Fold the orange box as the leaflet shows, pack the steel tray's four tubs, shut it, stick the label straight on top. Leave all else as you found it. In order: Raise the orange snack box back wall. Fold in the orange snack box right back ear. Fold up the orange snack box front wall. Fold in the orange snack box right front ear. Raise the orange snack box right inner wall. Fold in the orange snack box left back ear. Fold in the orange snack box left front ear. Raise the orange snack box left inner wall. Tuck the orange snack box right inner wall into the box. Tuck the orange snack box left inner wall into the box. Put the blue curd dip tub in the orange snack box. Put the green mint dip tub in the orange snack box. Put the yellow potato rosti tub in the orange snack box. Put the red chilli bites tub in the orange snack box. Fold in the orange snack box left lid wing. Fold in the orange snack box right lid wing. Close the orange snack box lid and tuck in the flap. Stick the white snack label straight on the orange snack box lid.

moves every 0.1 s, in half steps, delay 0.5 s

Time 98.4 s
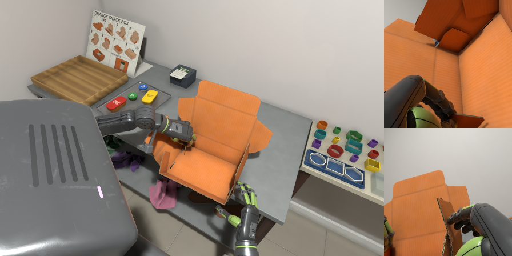C545 R539665333457526587557434548091t515494625i521600625m504599625r487600621l473596606e520682212 L503668389518592534402515509000t516457622i522446625m505445625r489457619l473449609e398644370

hold
L501530503
L500532504i499521490m500514494r498492504
L497534505
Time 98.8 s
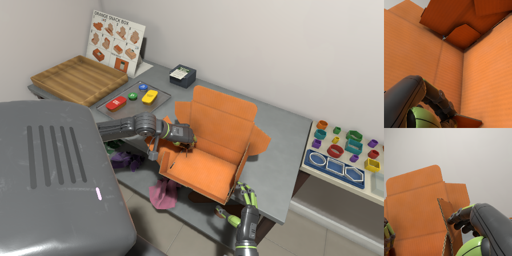C545 R539665333457526587557434548091t515494625i520600625m504599625r487600621l473596606e520682212 L503670387517592534402519498000t515457622i522446625m505445624r489459617l473449609e399647369

L497536507i499520490m500513494r498492505
hold
hold
R502502510500500500500t500503500i500497500m500499500r500499500l499503499 L497536507
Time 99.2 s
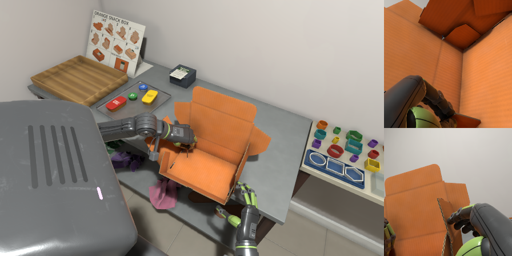C545 R539665333457526587557434548090t515494625i521600625m504599625r487600621l473596606e520682212 L504670386517593534402519498000t515456622i520445625m505444625r490461616l473449609e399647369

R502502514503502499500t500509501i500494501m500497500r500497500l499501500 L497540507
R504502515t501521502i500488502m500493500
R504500515503502499500t501524501i500486502m500492500r500496500l500498501 L497542507
R504502515503502499500t501530498i499483501m500491500r500494500l501496502
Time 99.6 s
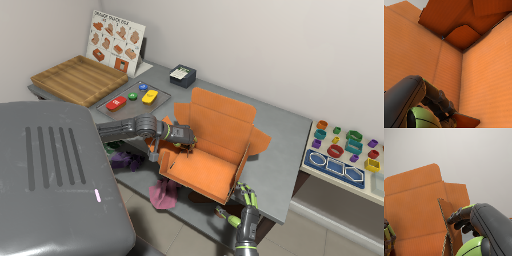C545 R539665333457526587557434548090t515494625i521600625m504599625r487600621l473596606e520682212 L504671386518592534402519498000t515456622i522445625m503444626r490462615l473449609e399648368

R504502515503504499500t501527496i499483500m500493500e487508514
R501502516504510497500t500512498i500489500m500497500e485506508 L495544506
R500504515503516495500t500501500i500493500m500497500r500498500l500499501e475504506
R500504515503518495500t500495501i500501500m500501500r500501500l500501500e457504511
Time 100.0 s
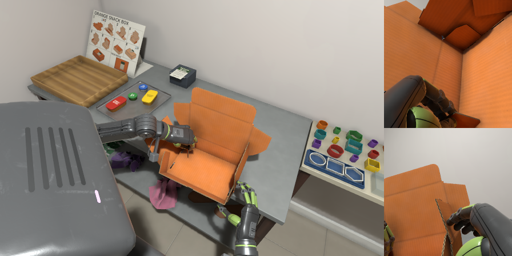C545 R539665334458525588558433546082t515500625i521597625m504597625r487598621l472597606e518683214 L504671386518592534402520498000t515455621i522444625m503444626r490462615l473449609e399648368

R497504516503520495500t499495501i500504500r500501500e442504519
R497504516503520495500t499494501i500506500m500504500r500503500l500503499
R497504516503518495500m500499500r500499500l500499500
R499504513502512496500i500502500m500496500r500496500l500496502
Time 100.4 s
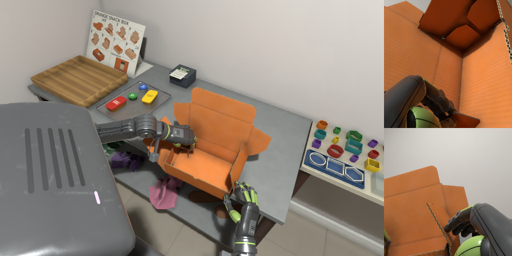C545 R540665337462522590559430541039t516531624i521582627m504587625r488592621l473593608e515685217 L504671386518592534402520498000t515455621i522444625m503444626r490462615l473449609e399648368

Rm500494500r500492500l500493502
Rr500492500l500493501
Rl499496500
R503500508498498499500t499503499i500498500m500497500r500496500l500495500
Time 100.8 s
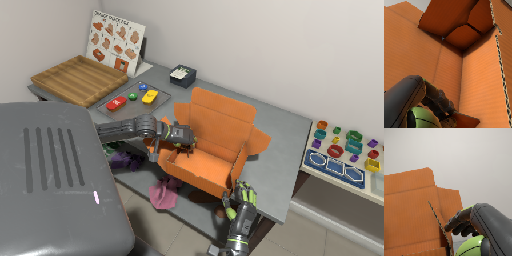C545 R541665338475521595561428532046t517525625i521584627m504587625r488592621l473594608e504686221 L504671386518592534402520498000t515455621i522444625m503444626r490462615l473449609e399648368

R504500506496488494500i500497500e552502482
R504500506497476488500t497494499i501507499m500496500r500496500l500496500e589500475
R504500506498470486500t497492498i501489498
R501500507496470485500t498500499i501504499m501500500r500501500l500501500
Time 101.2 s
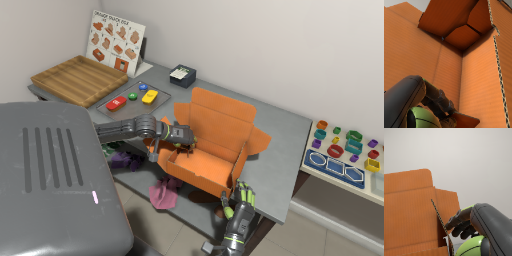C545 R540665339482520596562426527049t517521626i520588627m504583625r488586621l473587609e498686224 L504671386518592534402520498000t515455621i522444625m503444626r490462615l473449609e399648368

R497500507492480479500t500512498i500501500m500499500l500503500
R490500507491490472500
R485498508492494465500
R484498510490494464500t499507499
